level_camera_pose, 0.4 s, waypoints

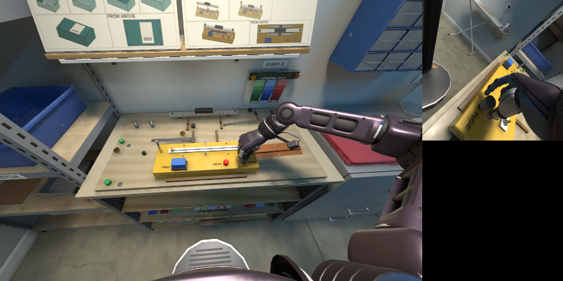R 126 426 293, 0 100 0, -99 0 -15, 11, tips 0 23 105, 26 56 106, 5 37 59, -8 35 52, -18 34 47. Base. Camera 542, 0 75 66, 100 0 0
R531607323500600500401500485011t500500500i500500500m500500500r500500500l500500500 B500500500

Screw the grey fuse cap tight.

R531606323499600500401499485000t509511500i495486498
